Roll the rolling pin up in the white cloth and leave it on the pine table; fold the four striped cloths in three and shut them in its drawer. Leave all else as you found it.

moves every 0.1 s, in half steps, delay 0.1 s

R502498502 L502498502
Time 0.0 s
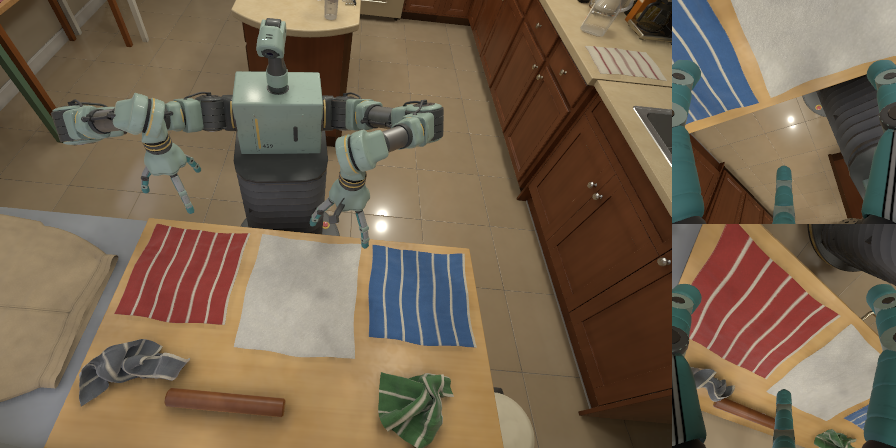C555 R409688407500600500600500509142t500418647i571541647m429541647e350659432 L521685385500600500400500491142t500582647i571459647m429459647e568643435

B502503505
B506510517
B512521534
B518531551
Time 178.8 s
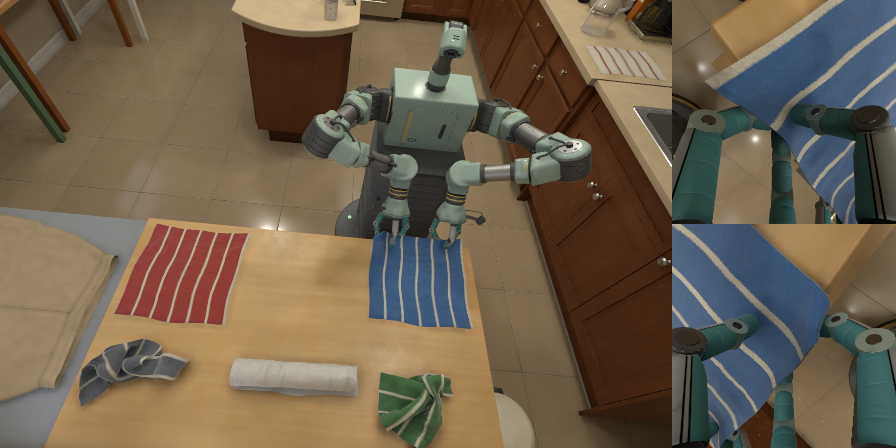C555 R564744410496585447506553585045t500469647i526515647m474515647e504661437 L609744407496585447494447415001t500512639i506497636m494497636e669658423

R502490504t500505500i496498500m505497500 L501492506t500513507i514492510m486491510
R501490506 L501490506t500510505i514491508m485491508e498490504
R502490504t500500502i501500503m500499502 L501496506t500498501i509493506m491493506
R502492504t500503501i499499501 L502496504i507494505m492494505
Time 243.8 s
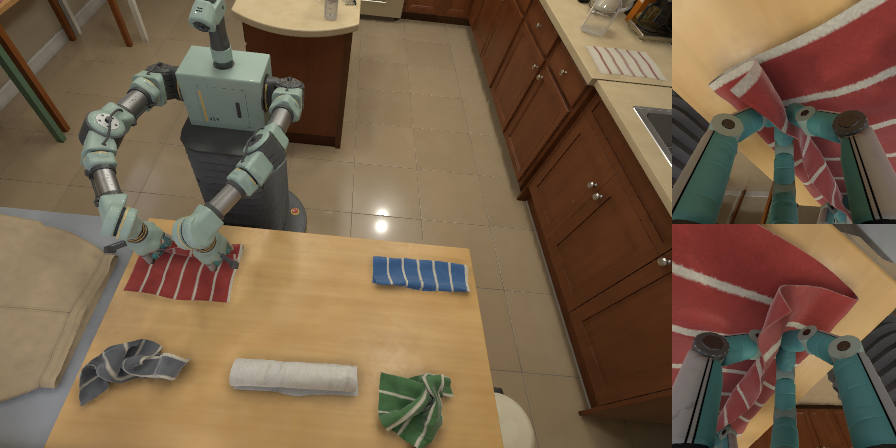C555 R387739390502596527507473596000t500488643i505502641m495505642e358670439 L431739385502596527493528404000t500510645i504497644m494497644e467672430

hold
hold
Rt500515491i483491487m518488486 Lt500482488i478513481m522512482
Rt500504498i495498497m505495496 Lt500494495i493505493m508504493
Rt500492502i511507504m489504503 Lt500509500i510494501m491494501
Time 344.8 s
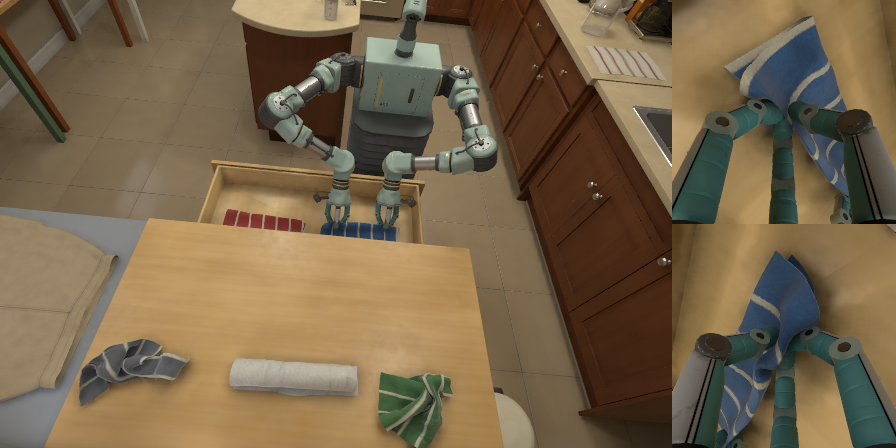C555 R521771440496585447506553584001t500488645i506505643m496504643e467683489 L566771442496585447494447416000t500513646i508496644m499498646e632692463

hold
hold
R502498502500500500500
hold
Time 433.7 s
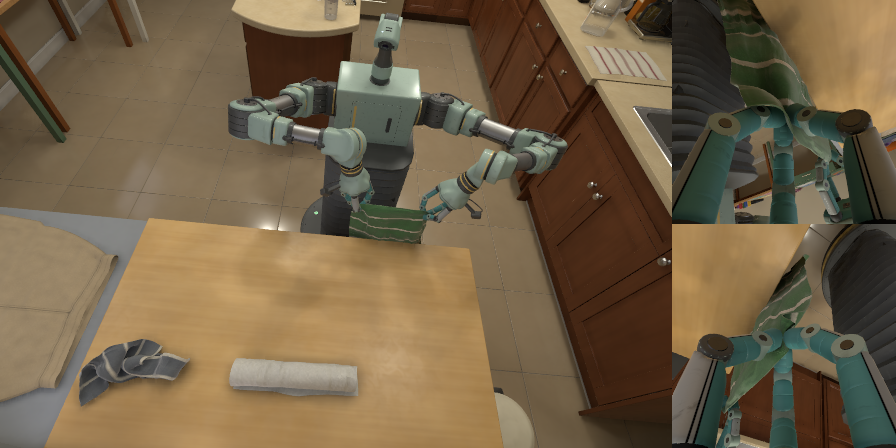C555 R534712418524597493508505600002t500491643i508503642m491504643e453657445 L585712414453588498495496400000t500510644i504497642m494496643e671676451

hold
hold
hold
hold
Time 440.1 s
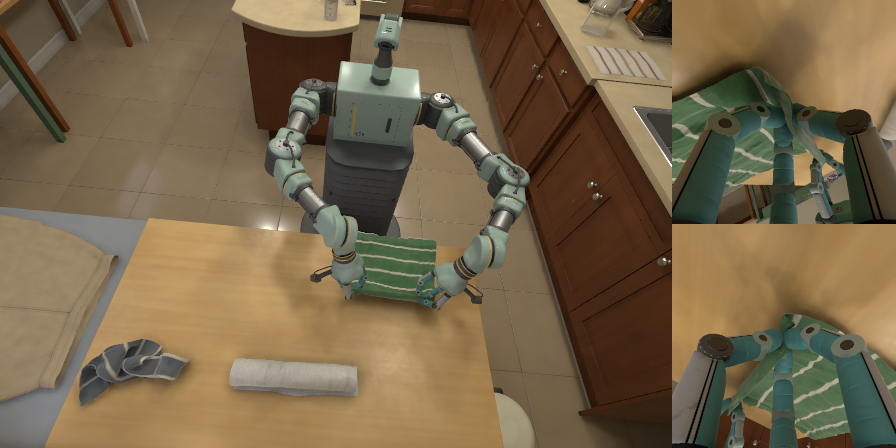C555 R530734359522595479512518598002t500491643i508503642m491504643e478676430 L581735355453587484501483401000t500510644i504497642m494496643e641686427

R497498494 L499496494498498502500
R495498489496500500500 L497496490
R497498490 L497498490
L499498492
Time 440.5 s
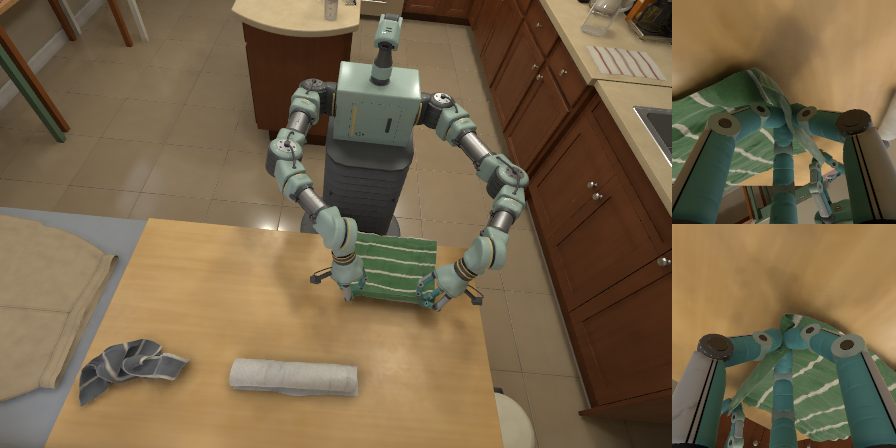C555 R530734357522595478512519597002t500491643i508503642m491504643e478676430 L581734353453586483502482402000t500510644i504497642m494496643e640686427

R498496498 L498498496498500500500
hold
R498496502
hold
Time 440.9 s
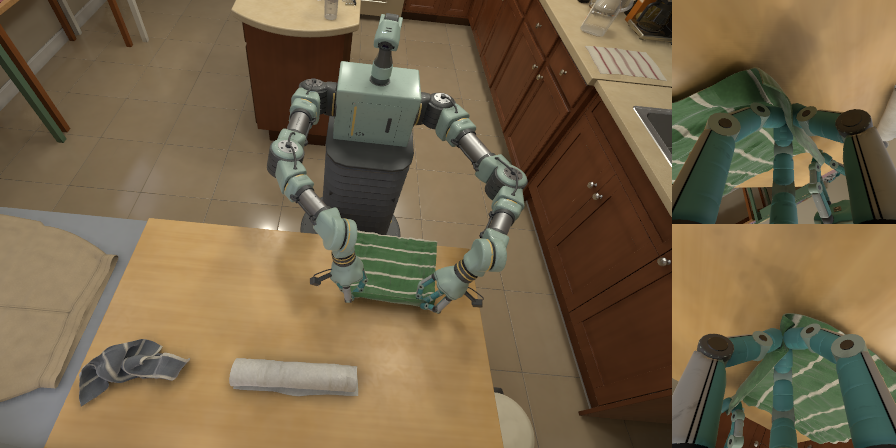C555 R530734356522595478512520597002t500491643i508503642m491504643e479677430 L580735352453586483502482402000t500510644i504497642m494496643e639687426

R498498504 L500496504
hold
R497496506 L499494506
R499490510498502500500 L499488510498498498500
R498482516496502502500 L500482516496498496500
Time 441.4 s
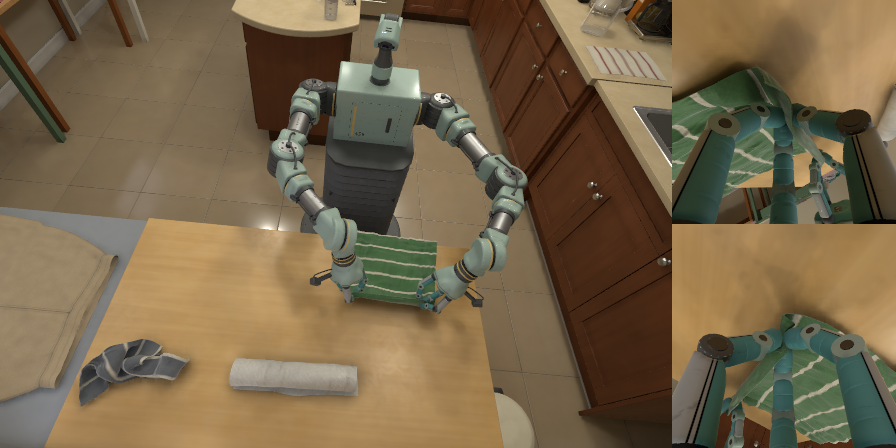C555 R530734356522595478512520597002t500491643i508503642m491504643e479676430 L580734352453586483502482402000t500510644i504497642m494496643e639686427

R499474524494502503500 L499476524494496495500
R500470532491502505500 L501474530493496493500
R500472536491502505500 L500474534491496493500
R501476540489502505500 L502476538489496493500
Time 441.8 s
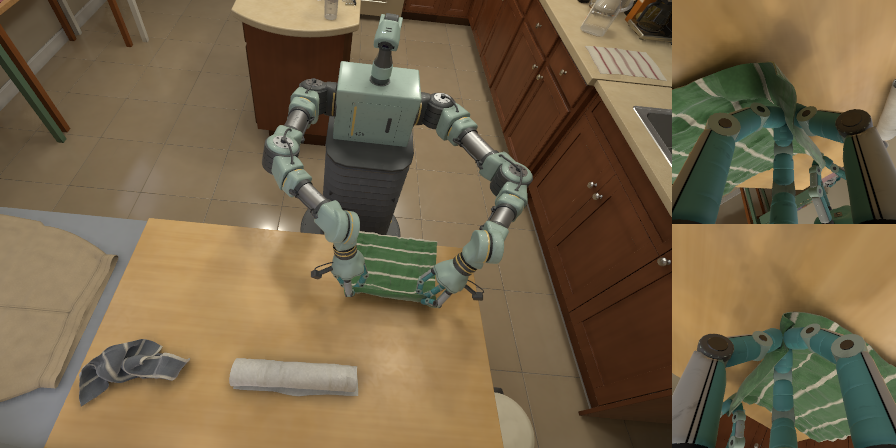C555 R530730360520595474513524596002t500491643i508503642m491504643e475673431 L581731356456587479504478403000t500510644i504497642m494496643e644684429

R501480542489502505500 L501480542489496493500e534480520
R503482547489502505500 L501484546489496493500e534482520
R504484551489502505500 L501486548489496493500
R504486553487502505500 L501488548489496493500
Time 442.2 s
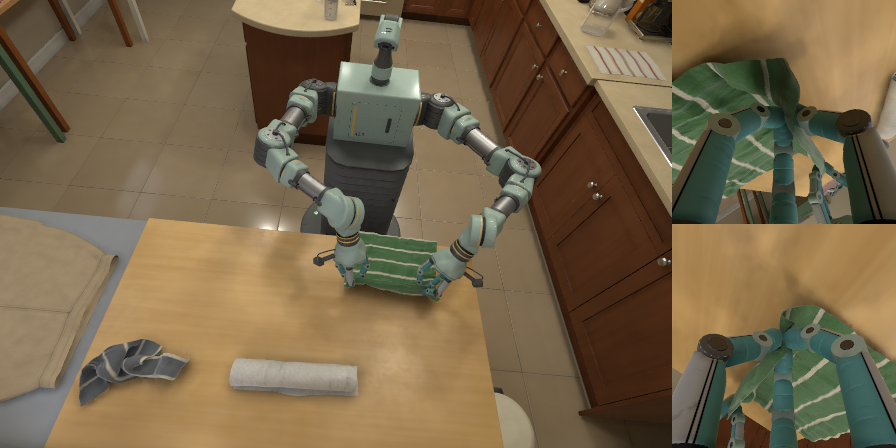C555 R530728366517593468513530594002t500491643i508503642m491504643e469669434 L581729362460588472505472404000t500510644i504497642m494496643e650681432

R504490553487502505500 L501490548487494492500
R502496553487502505500 L501496548487494490500
R502502551487502507500 L501502548487496490500
R502510551487502507500 L501508546485496490500
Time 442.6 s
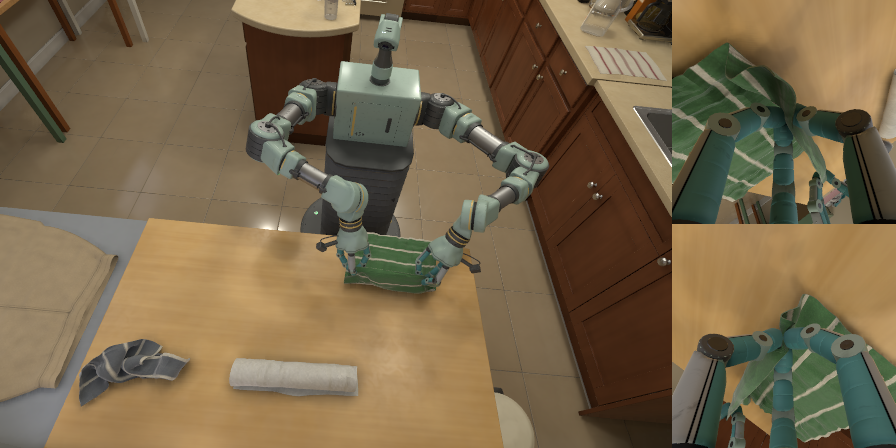C555 R531727373514591462513536592002t500491643i508503642m491504643e466667436 L581728368465587466506466406000t500510644i504497642m494496643e654680435

R504516551487502507500e491490507 L501514546485496490500
R505520547487502507500 L501518542485496490500
R503522545487504507500 L500520540487496490500
R501522540489502505500 L500520536489496491500
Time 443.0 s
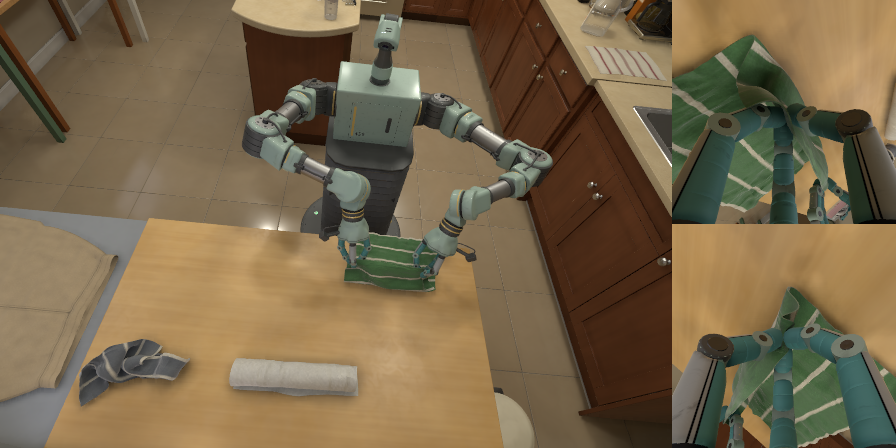C555 R531730380510589455513543589002t500491643i508503642m491504643e463665437 L582731374470586458506458409000t500510644i504497642m494496643e658680438

R502522534489502505500 L498522532491496491500
R501524530 L499522528491498491500
R503526528494500503500 L499522526493498493500
R501526526494500503500 L500524522493498493500
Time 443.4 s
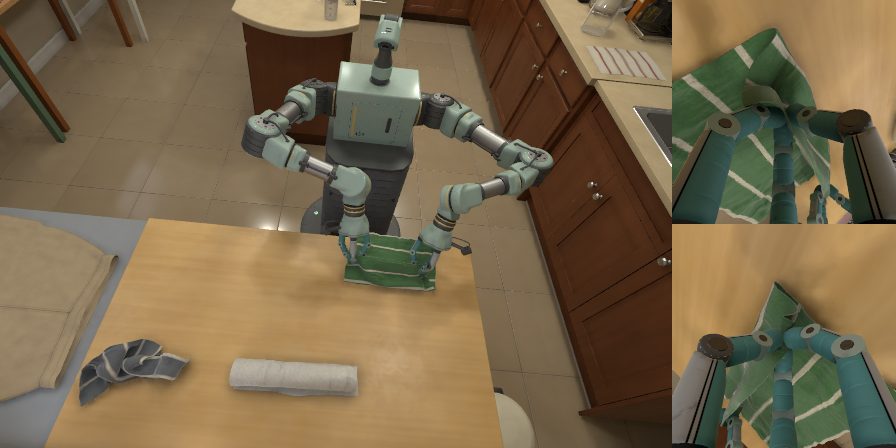C555 R532734385507587450513548587002t500491643i508504642m491504643e463665437 L582735379475585453505452412000t500510644i504497642m494496643e659681439

R501528524493500505500 L500524520493498493500
R502526520493502505500 L498522518493500493500
R500522514 L498518514494500495500
R499516510496502502500 L499514510496500496500
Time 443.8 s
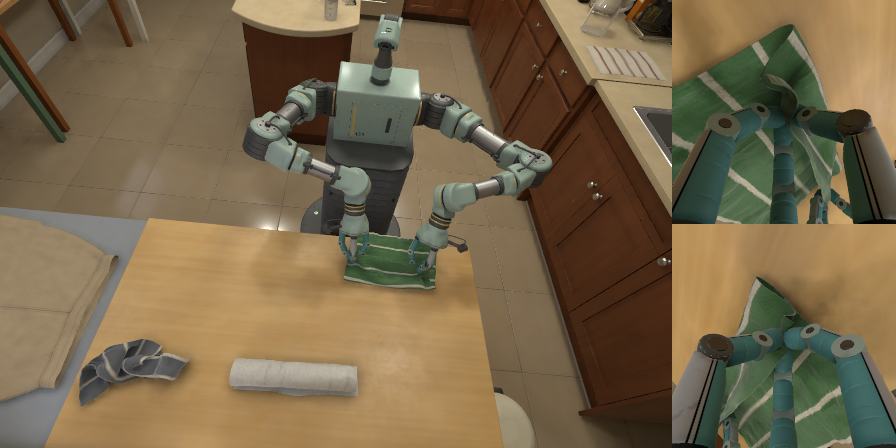C555 R532738388505585448512551585002t500491643i508504642m491504643e464666436 L582738382478584450504449414000t500510644i504497642m494496643e659682439

hold
hold
hold
hold
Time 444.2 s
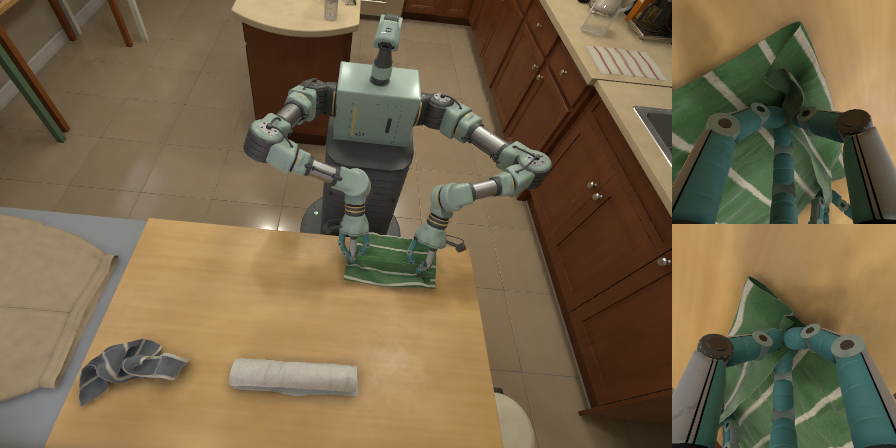C555 R532740389504584447512553584002t500491643i508504642m491504643e465667436 L582740382480584449504448414000t500510644i504497642m494496643e659683439

hold
hold
R498498500 L498496502
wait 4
R498496502500500502500t500515491i480489486m521489485 Lt500484490i481512485m520512483
R498496502502500502500t500503497i492496495m509496494 L500496502500500498500t500495497i494504495m507505494
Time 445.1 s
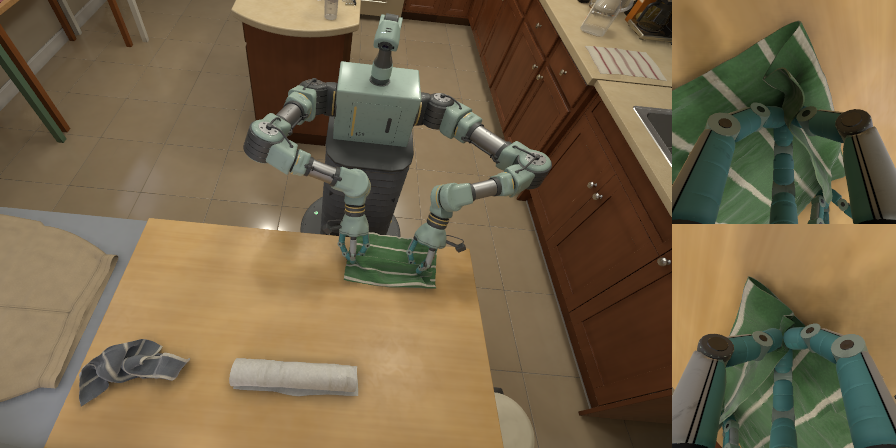C555 R532740388504584447512553584002t500491643i508504643m491504643e465667436 L582740382480584449504448414000t500510644i504497642m494496643e659683438

R500496502504500502500t500490502i507505502m494505502 L498496502503500494500t500509502i510495503m491495502
R500494502506498503500t500485503i513509504m488508504 L498494500503500492500t500513503i516491504m485492503
R500494502506498503500t500485503i515510504m487510504 L498494500505500491500t500514503i518490505m484490504
R498494500506500503500t500492502i510506503m491506503 L498494500505502491500t500508501i511494502m490494502
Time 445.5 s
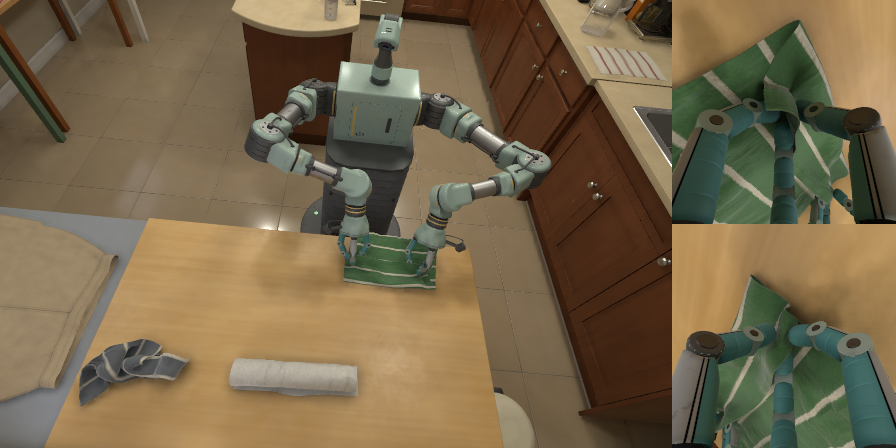C555 R532740388503586448511551585020t500480645i515509645m485509645e465667436 L582740382482585450502449414019t500520646i514492645m485492645e658682438

R498494500506500503500t500498501i504502501m497502501 L498494502505502491500i504498501m496498501
R500494500506500503500 L498494502505502491500t500499500
R500494500506500503500i499500500 L498494502505500492500t500499500
R500496502506500503500 Lm501500500
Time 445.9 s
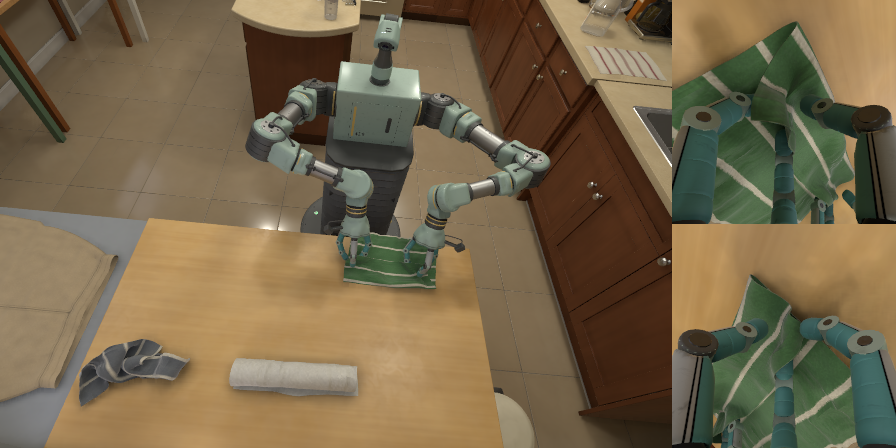C555 R532739388502587451510548587033t500476647i522512647m479512647e466666436 L582739382486587453499452412033t500524646i521488647m479488647e656680436

R498496502 L498496500502500496500
hold
hold
hold
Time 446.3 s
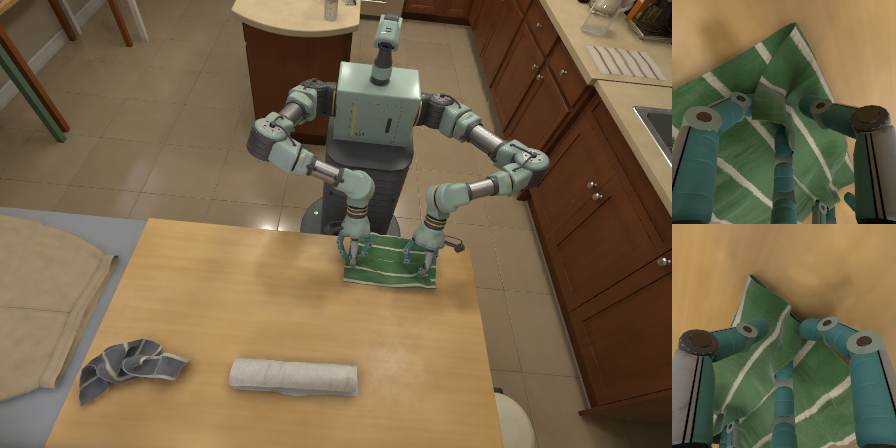C555 R532739388501588453509547588032t500476647i521512647m479512647e467665436 L582739382487588454498453412032t500524646i521488647m479488647e654678436

R499498506502500502500 L499498506502500498500
R501500510506500503500 L501498510504500496500
R502500516510500503500 L502498516509500491500
R502500520514500504500 L504500521513500489500
R502500522516500504500 L504500523516500486500
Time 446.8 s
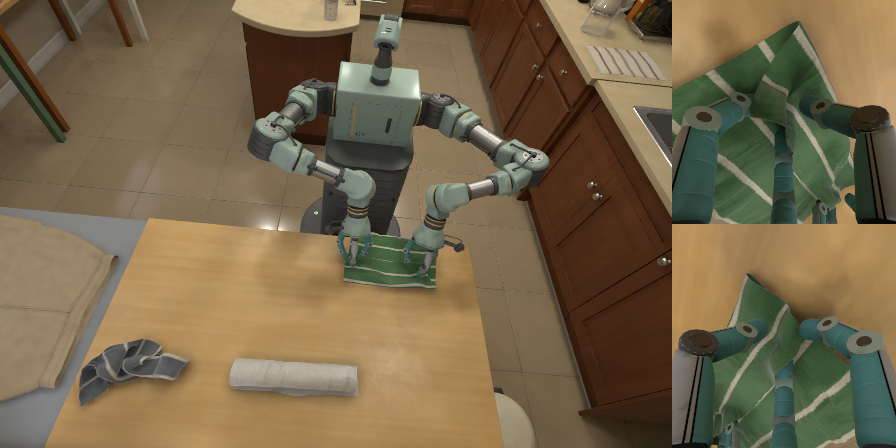C555 R532739389500589455509545589032t500476647i521512647m479512647e468665435 L582739383489589456497455411032t500524646i521488647m479488647e654678435

R501500524516498504500 L503500525516502486500
R501500524516498504500 L505498525513502487500
R501498524512500503500 L507498527511500491500e488482497
R501498526 L509498529507500495500
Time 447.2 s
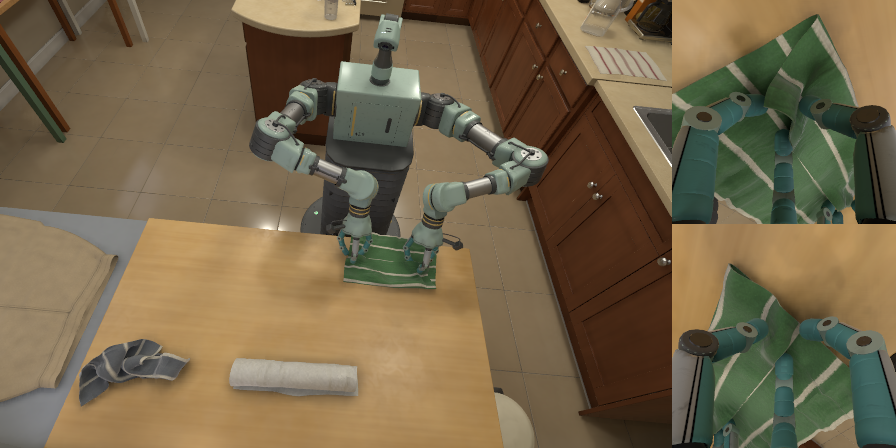C555 R532740392498593463507537592032t500476647i521512647m479512647e469664435 L583740386495593463494463407032t500524646i521488647m479488647e651675434

R501496526 L509496531
R501496526 L511496531
R499496524t500496500i503502500m497502500 L509496529t500505500i503498500m496498500
R500496522t500488500i511506500m489506500 L509496527t500513500i511494500m489494500
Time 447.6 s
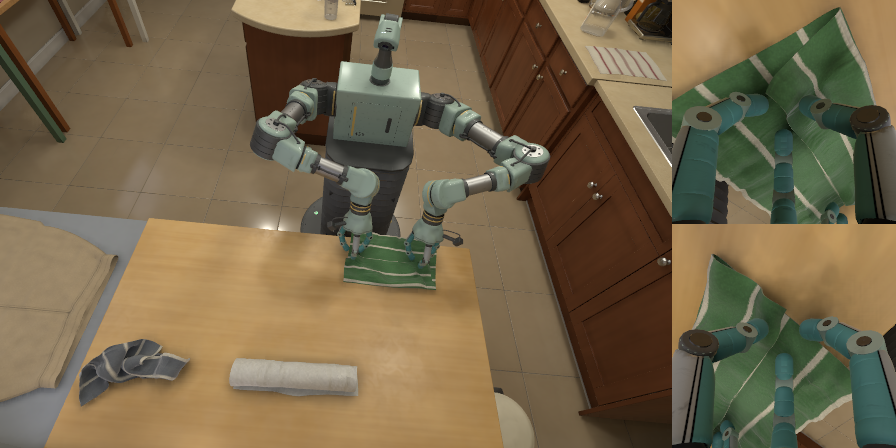C555 R533740397497594466507535594032t500476647i521512647m479512647e469663435 L585740391497594466493466406032t500524646i521488647m479488647e652673435

R502496518498500500500t500482500i516509500m484509500 L505494523498500500500t500518500i516491500m484491500
R504492517494500501500 L504492521492500499500
R511486513488500501500 L502486518488500501500t500508500
R517480512484498502500 L502480518484500500500
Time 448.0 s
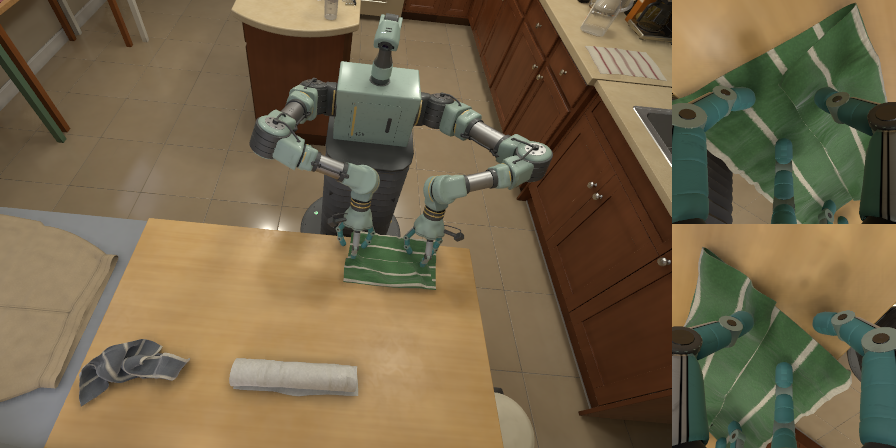C555 R533739399497594465507535593063t500460647i534520647m466520647e469663436 L586740394497594465493465407063t500540646i534481647m466480647e654672436

R525472511484500500500 L502472516484500502500
R531466508484500502500e536472500 L502466514482500502500
R536462506484500500500e542470501 L501462512484500502500
R534464504484500500500 L501464508486500500500
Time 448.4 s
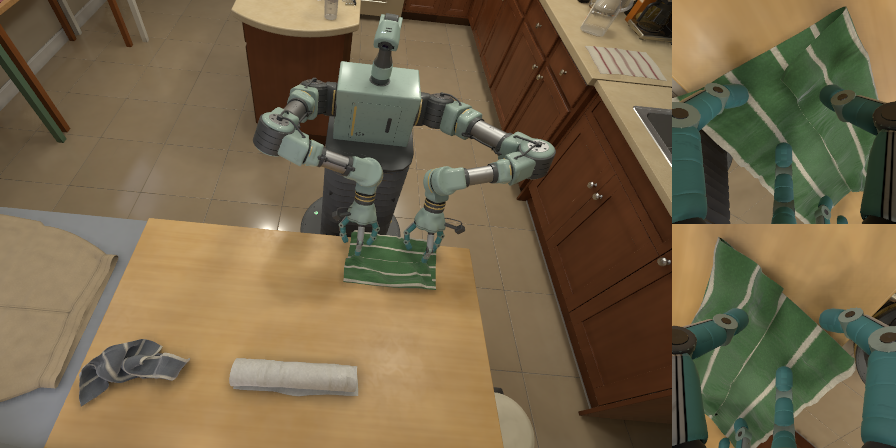C555 R537735400497590456507544590069t500457647i537522647m463522647e474658436 L587736396496590456493456411070t500543646i537479647m463478647e656670439

R528470503488500501500 L499468506488500501500
R518480502
hold
R502494502498500500500
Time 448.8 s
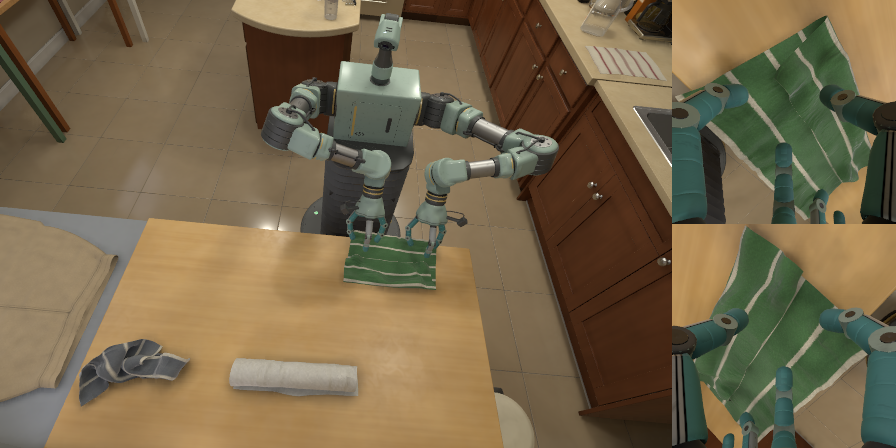C555 R541731400496587451507549587069t500457647i537522647m463522647e478655436 L587731397496587451494451413070t500543646i537479647m463478647e657669440

L498496502
hold
hold
hold
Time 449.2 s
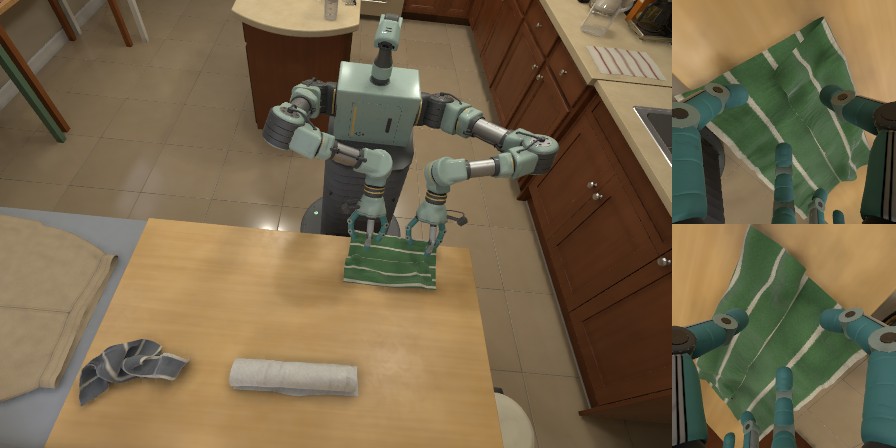C555 R542731400496587450507550586069t500457647i537522647m463522647e478655436 L587731397496587450494450414070t500543646i537479647m463478647e657669440

hold
L498496502
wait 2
R500498514t500492500i507504500m493504500 L498496514t500508500i507496500m493496500
R505500527498500500500t500487500i512506500m489506500 L499498528498500500500t500513500i511493500m488494500
R509504545 L501502546
R514508558496500500500 L503508559496500500500
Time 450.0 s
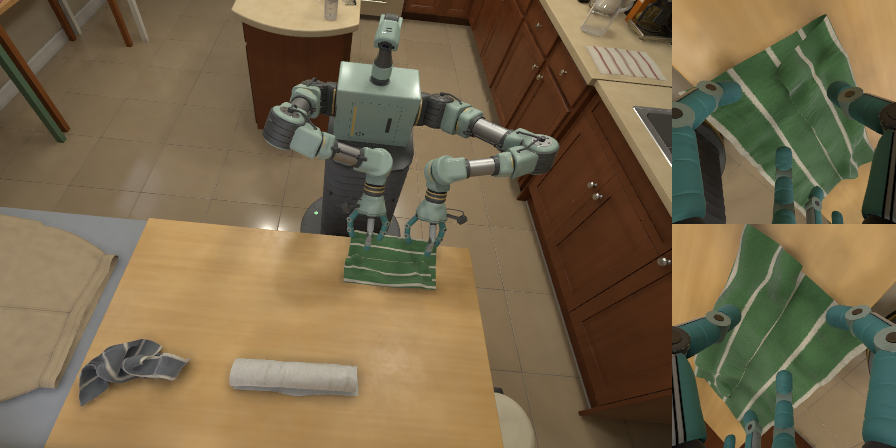C555 R542731403496586450507550586090t500446647i546526647m454526647e479655436 L587731400496586450494450414090t500554647i546473647m454474647e657668440

R513512562496500500500 L505514563496500500500
R511518560496500502500i501501500 L503518561496500500500
R508522551 L502524553496500500500
R505528543498500500500 L501528544
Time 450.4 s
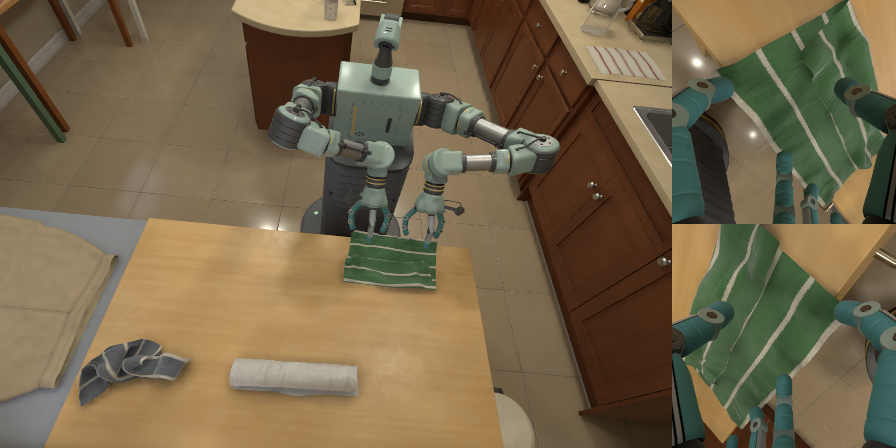C555 R544734412496585448506552585095t500444647i548528647m452527647e483655436 L588734409496585448493448415095t500556646i548472647m452473647e658670441

R502534534498500500500 L500534534
R501542530 L499540526e495522489
R500548520 L498548516e493528487
R499552512498500500500 L499550508498500500500
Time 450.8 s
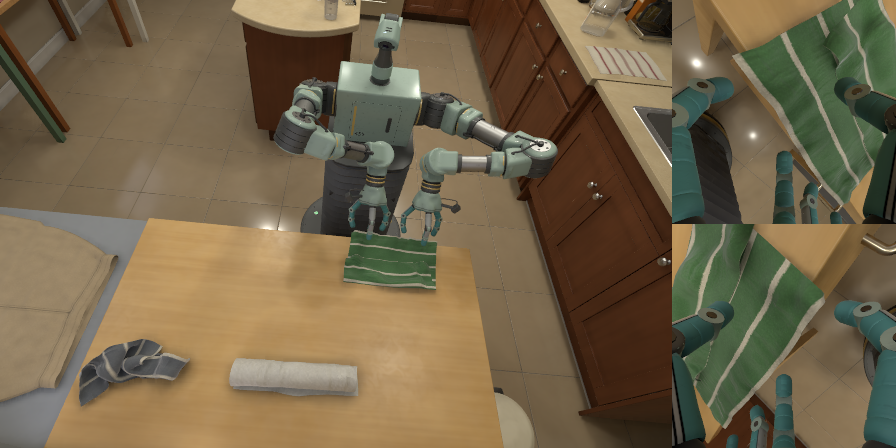C555 R545740417496585447506553584095t500444647i548528647m452527647e487658434 L588740413496585447493447415095t500556646i548472647m451473647e658673439

R500548502496500500500 L498550502
R498544496 L498544498494500501500
R497534488494500501500 L497534490492500501500
R496526479492500501500 L498524484490500501500
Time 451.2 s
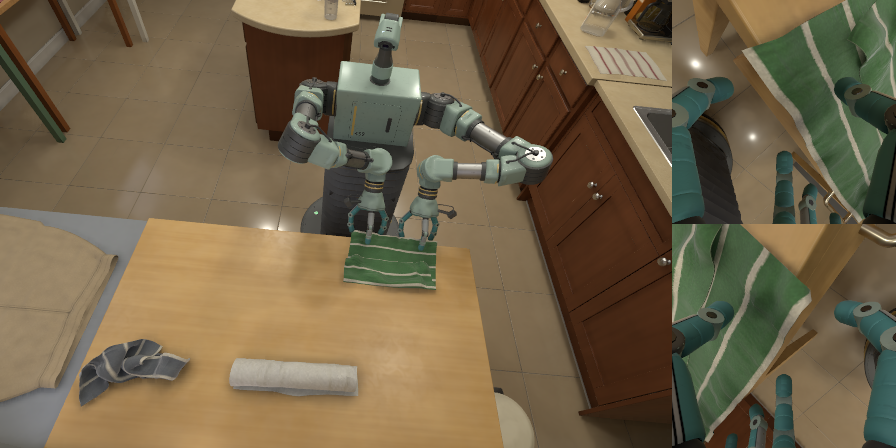C555 R545747416496584446506555584095t500444647i548528647m452527647e489663432 L588748412496584445494445417095t500556646i548472647m451473647e657678437

R495516473490500501500 L496514477490500501500e487492492
R495508471490500501500 L497508473492500501500e481466494
R497502475 L495502473492500501500e475450493
R496500479494500499500 L496498477e474452495
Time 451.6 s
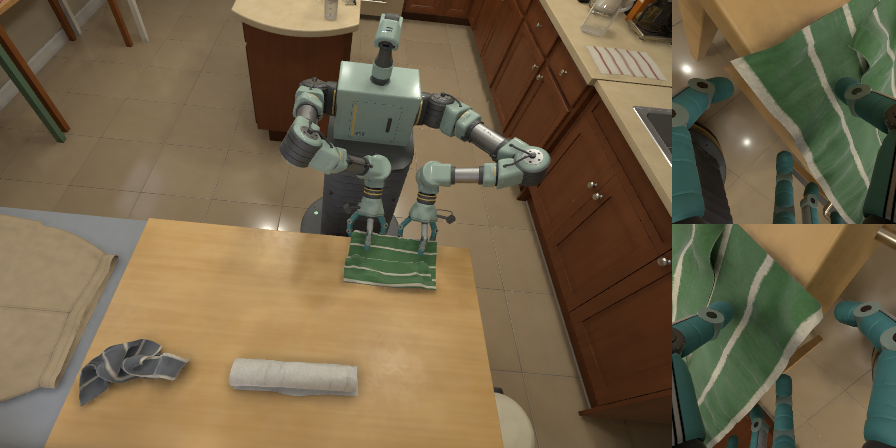C555 R545750412495581442506558581095t500444647i548528647m452527647e490665431 L588750409495581442494442419095t500556646i548472647m451473647e655677436

L497498488496500500500e482468496
hold
R498498500
hold
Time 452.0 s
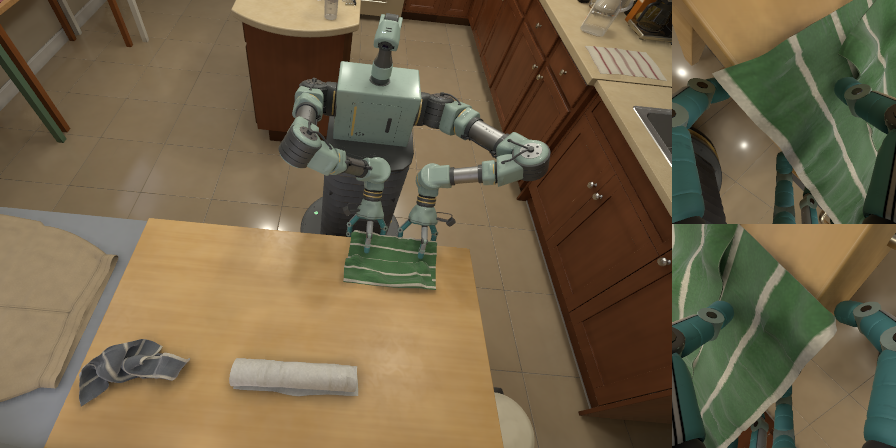C555 R544750410496580440506560580095t500444647i548528647m452527647e489665431 L587750406495580440494440420095t500556646i548472647m451473647e652671436

hold
R504496502t500502500i497498500m502499500 L498494502t500497500i498501500m503501500
R508494503t500509499i489494499m511494499 L498492504t500491500i490506500m510505500
R508492503t500504500i496498500m504498500 L498490504502500500500t500495500i496502500m504502500
R506490503502500500500t500505500i493496500m507496500 L500490504t500496500i495503500m505503500
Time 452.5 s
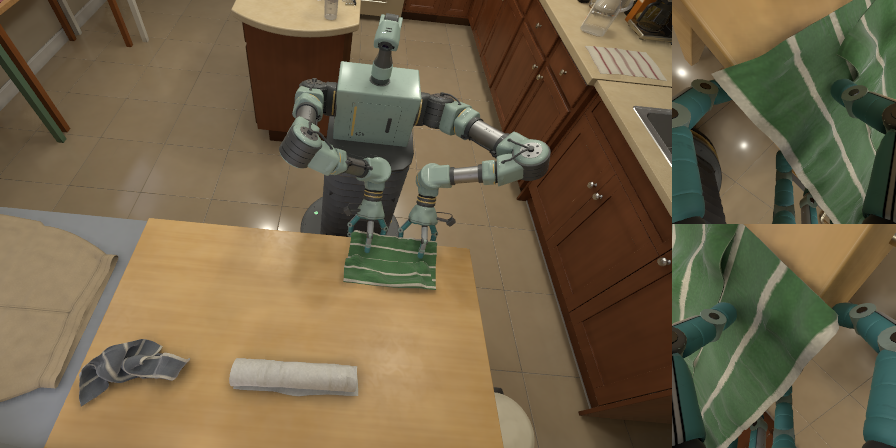C555 R545750410496580440506560580083t500449647i543525646m457525647e490666431 L587750406495580440494440420085t500551646i543475647m456475647e652671436

R502490504t500515498i483490497m516490497 L500490504t500487498i485509497m515509497
R500490504t500503500i496498500m504498500 L500490504t500497500i496503499m504502499
R498490504t500511498i487493497m512493497 L498490504t500488498i486508497m514508497
R498490504502500500500t500498501i505503501m495503501 L498490504502500500500t500501501i503499501m497499501
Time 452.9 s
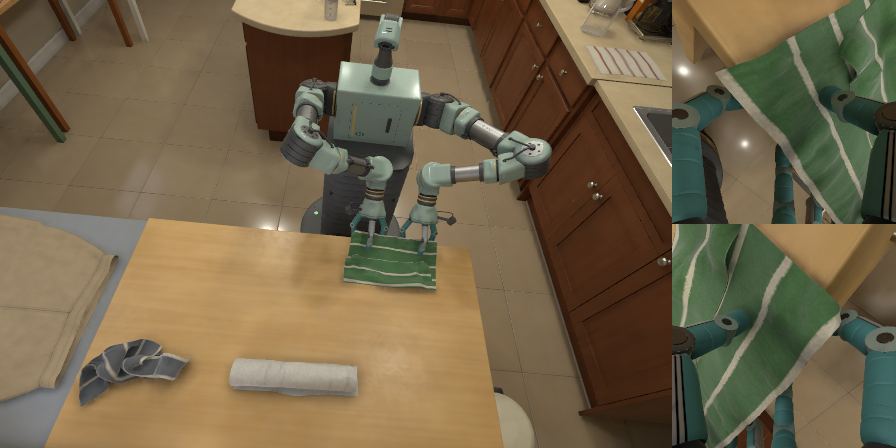C555 R546748410495581441506559580063t500458646i533519646m467519646e490665431 L588748407495581441494441420067t500543646i535479646m465480646e653670436

R498490504 L498490504
R500490504t500499501i504502502m496502502 L498490504t500502501i502500501m498500501
R500490504 L500490504502500498500t500499501i501501501m499500501
R499490506502500498500t500504500i497498500m504498500 L500490504t500496500i497502500m503502500
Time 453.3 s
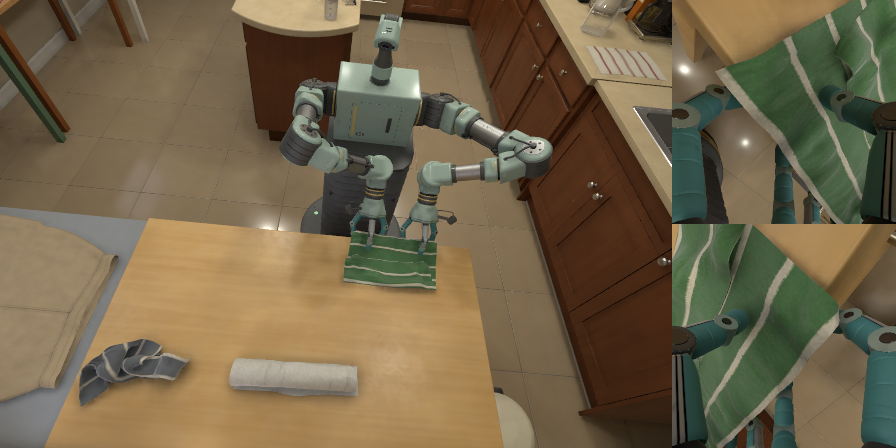C555 R546747410495581442506558581067t500458647i536521647m464521647e490664432 L587747407495581442494442419067t500542646i536479647m464479647e653669437

R499490506t500504500i495497499m505497499 L500488504i495504499m505503499
R498490504t500511498i486492496m514491496 L498490504t500489497i485509496m514508496
R498490504502500500500t500502500i498499500m502498500 L498490504502500500500t500481494i476515491m523514491
R498490504t500509498i490494498m511494497 L498490504t500480493i475516489m524515490
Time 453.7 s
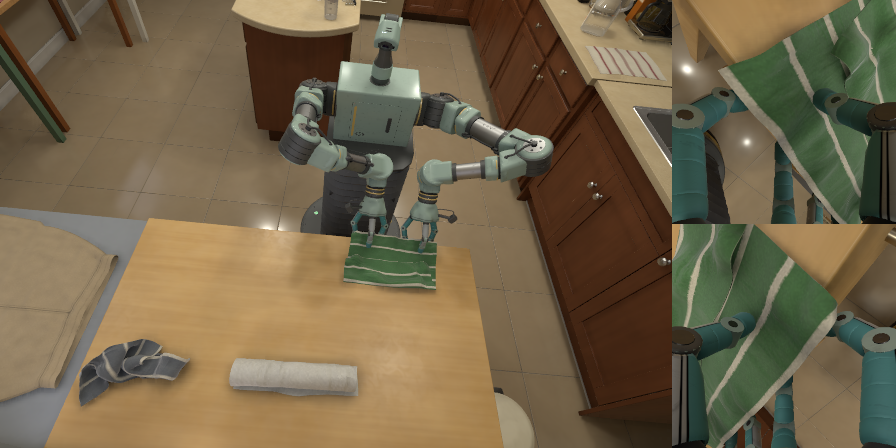C555 R546746411496582443506558582049t500466646i527516645m472516645e489663432 L588746408496582443494442418051t500534645i528482645m472483645e653668437

R498490504t500516495i483490494m518490493 L498490502t500481493i476516488m523515489
R498492504t500518494i480488491m521488491 L498488500500500500500t500490498i487510495m513510495
R498492502502500500500t500520492i477487488m523486488 L498488498t500499503i500503503m501503502
R498490500t500510497i488492495m512492495 L496488496500500500500t500505505i506500506m495500505
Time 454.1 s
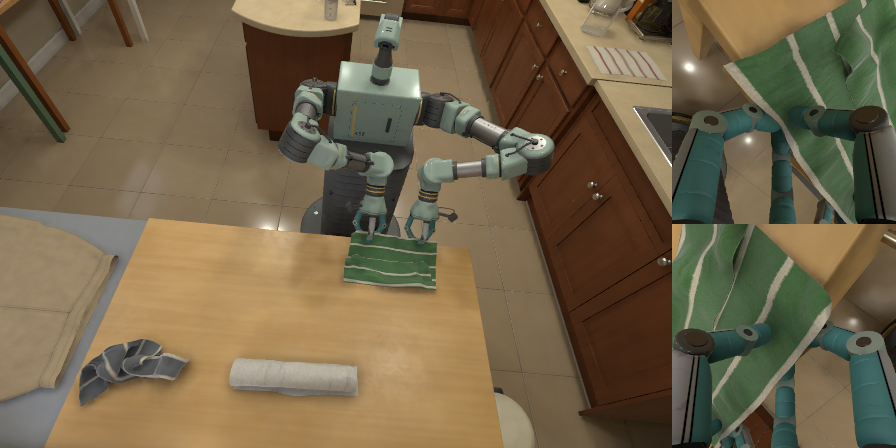C555 R546745412496582443506557582009t500485640i509507638m492507638e488662432 L588745409496583444494444418006t500513640i506493638m493493638e654667438

R498490500t500489507i515507509m484507509 L496488496t500505504i507500505m494500505
R500490502502500498500t500486508i515509510m485509510 L498490498500500500500t500501502i505500504m495501504
R500492504t500493505i508505507m492505507 L498490498t500500501i506500504m494500504
R498496502t500502501i507504505m492504505 L498492498502500500500t500501501i507500504m493500504
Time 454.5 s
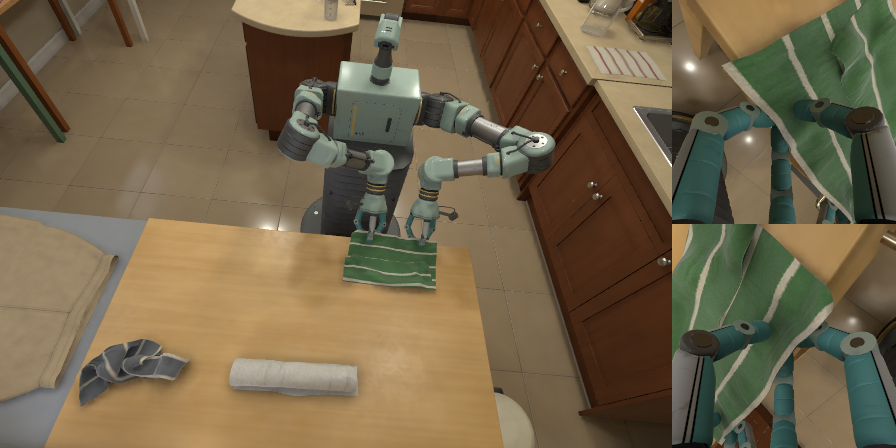C555 R546743412496583444506556583022t500476646i515508644m486508644e488661433 L588744409496583444494444417015t500517644i510490643m489490643e654666438

R496498502502500500500t500503500i505503504m494503504 L498492500t500504502i508499503m493499503
R496496502502500500500t500503500i503502503m497502503 L498492500t500501502i505501503m496501502
R498496502m497501503 L498490502t500498500i498505499m502505499
R498496502502500500500t500504500i500500502m500500502e500494502 L498490502t500490496i489510494m512510494
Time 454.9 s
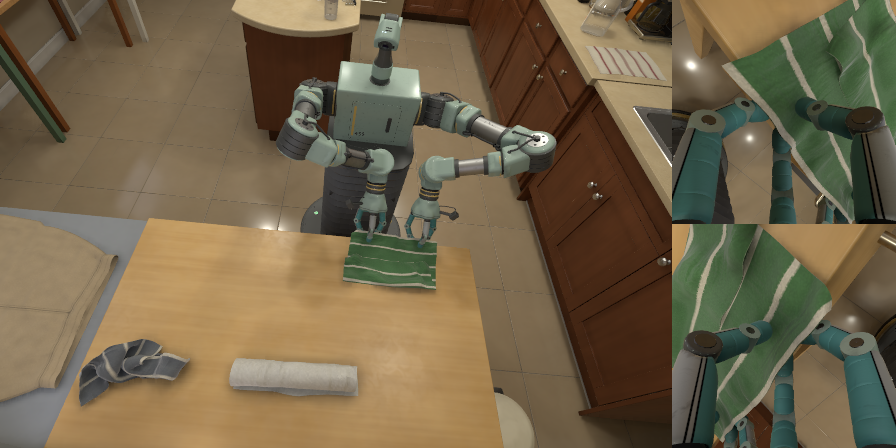C555 R546742412496583445506555583021t500480646i515509646m485509645e487661433 L588743409496584445494445417023t500520646i515488646m485488646e654666439

R500494502t500504499i497498499m502498499 L498488502502500498500t500483491i479516486m522515486
R498494504502500500500t500510496i488493494m511493494 L498488500t500483491i479515485m522515485
R500494504t500517492i479488487m521488487 L500492504t500485492i483511487m517511487
R499494506t500517491i480488486m521488486 Lt500484491i481511486m518511486
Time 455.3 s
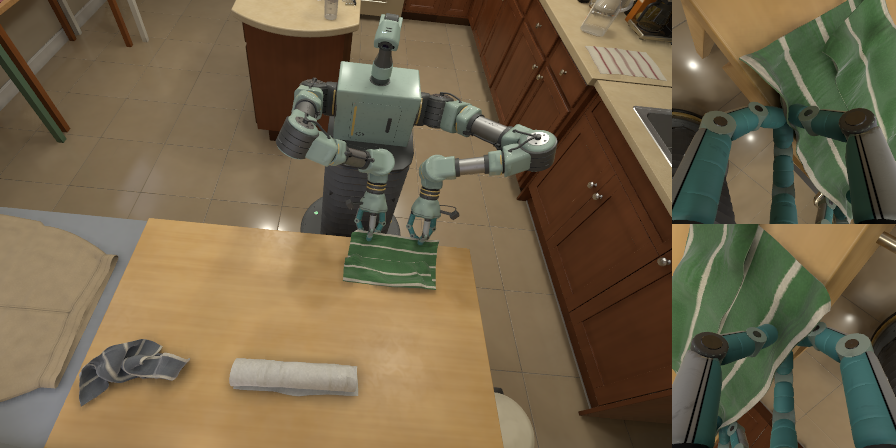C555 R546742412496584446506554584006t500488644i509505643m491505643e487660433 L588742409496584446493446416000t500511642i506496640m495496641e654665439

R499496506502500500500t500493504i508504505m492505505
Rt500502499i497497499m503498499 L499498506502500500500t500484490m519512485
R499498506t500512494i486491491m514492491 Lt500483490i480512485
R498500504502500498500t500521487i475485480m524486481 L498500504
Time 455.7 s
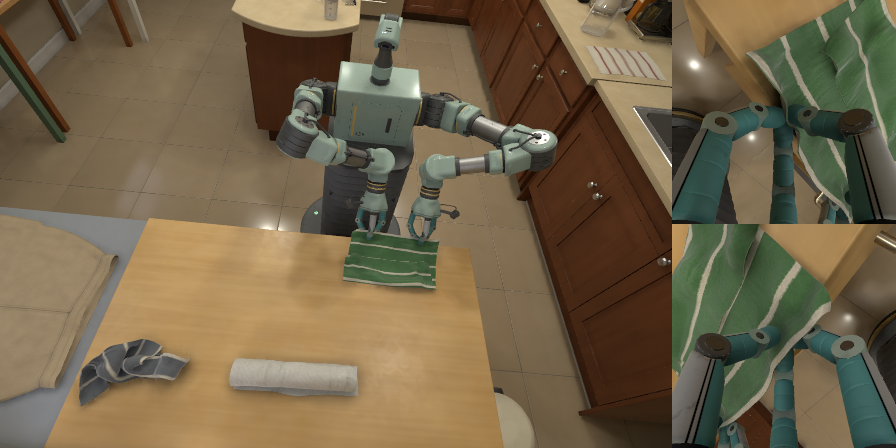C555 R546742413496584447506554584000t500490644i506504643m494504642e487659433 L588742409496585447493447416000t500511643i505497641m495496641e654664439

hold
R498498504 Li480512484
L498498504
hold
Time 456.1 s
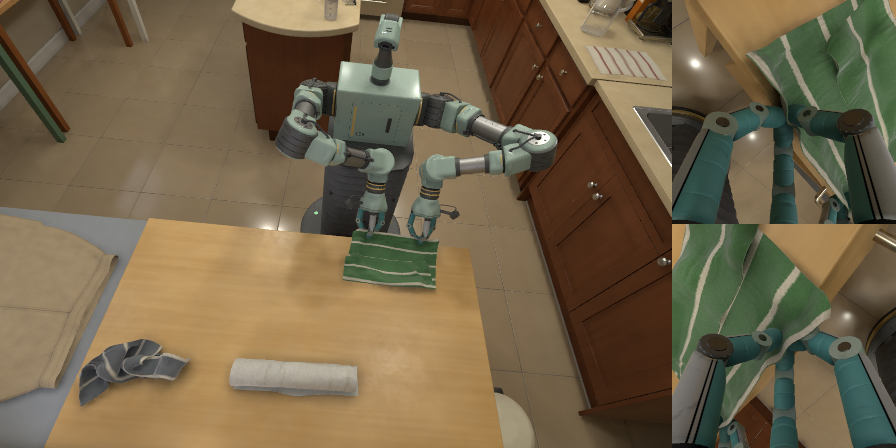C555 R546742413496585447506553585000t500491643i506504643m495503642e487660433 L588742410496585447493447416000t500511643i505497642m495496641e654665439

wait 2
R498488500502500500500 L498486500504500498500
R496478496506500501500 L496474496508500499500
R495462489512500499500 L495458487514500500500e502468514
R494454483518500498500 L496448481518500498500
